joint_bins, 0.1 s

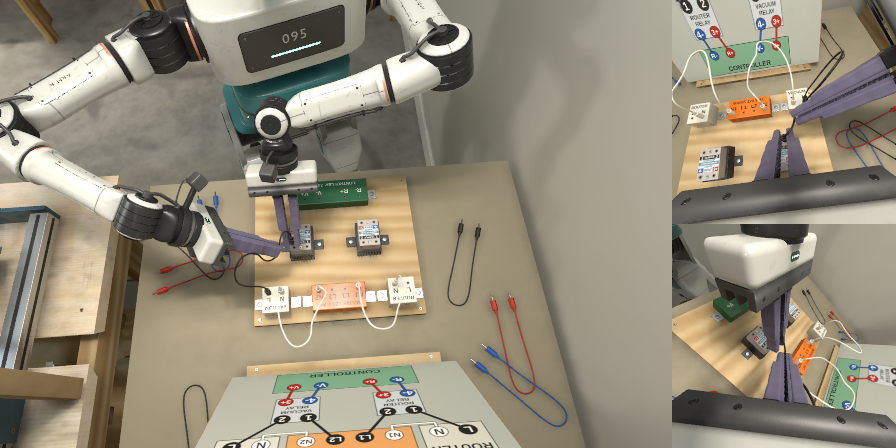R joints 98 72 -100 114 -60 50 -80, 453 -172 141, 21 68 -71, 88 18 43, 2. L joints 104 -5 -101 102 -112 76 -85, 436 -130 113, 52 -15 -84, -29 -96 -1, 11. Torso joints 305. Base. Camera 780 -145 930, -38 13 -91, 36 93 -2

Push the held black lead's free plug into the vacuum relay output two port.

127 128 128 128 128 127 127 7 127 128 127 128 127 127 129 0 128 128 128 128
